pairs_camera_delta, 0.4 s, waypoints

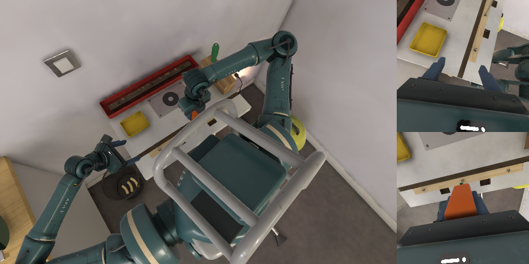R -18 -76 813, -5 36 93, 81 -54 25, 42. L -269 73 808, 45 -16 88, 69 68 -23, 80. Base. Camera 884, 4 -36 -93

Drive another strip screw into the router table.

R: position x=+0 y=+3 z=+8 rotation rx=+0.1 ry=-0.1 rz=+0.0 grip=-10 | L: position x=+0 y=-1 z=+1 rotation rx=-0.1 ry=+0.0 rz=+0.0 | base forward=+0 left=+0 turn_left=+0.0
